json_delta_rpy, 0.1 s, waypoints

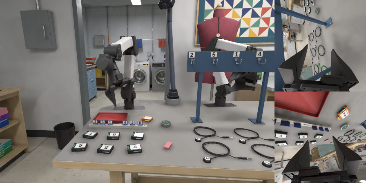R 308 -335 915, 40 37 -84, -49 86 14, 75. L 246 240 973, 45 -70 -56, -41 40 -82, 75. Camera 1100 -304 1152, -97 5 -23, 6 100 -1

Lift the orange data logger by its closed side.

{"right": {"position": {"x": 1.0, "y": -2.8, "z": -0.3}, "rotation": {"roll": 2.4, "pitch": 2.2, "yaw": -0.3}}, "left": {"position": {"x": -20.1, "y": -48.8, "z": -6.0}, "rotation": {"roll": 5.9, "pitch": -0.3, "yaw": -7.8}}}
